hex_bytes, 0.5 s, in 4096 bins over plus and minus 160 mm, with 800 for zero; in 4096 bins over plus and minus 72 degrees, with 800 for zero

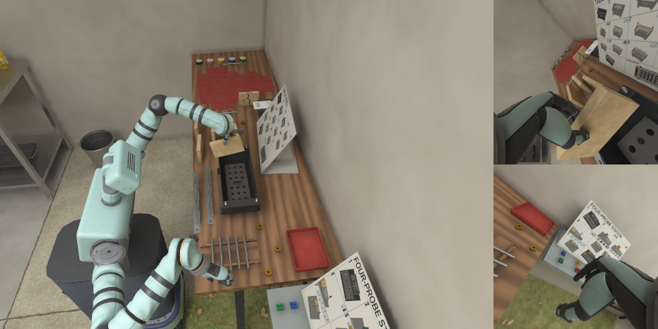R -86 976 424, 0 100 0, 98 0 -22, 31, tips 13 9 104, 13 69 105, 5 37 62. L -105 958 1089, -4 100 -1, 15 0 -99, 15, tips 13 -25 104, 19 -51 105, 4 -53 105. Base. Camera 2026, 0 72 70, 100 0 0

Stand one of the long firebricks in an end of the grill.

8008008008008008009E08008008008008008008008008008E282C870805836800FFF8117F6801800800800800800800800800800
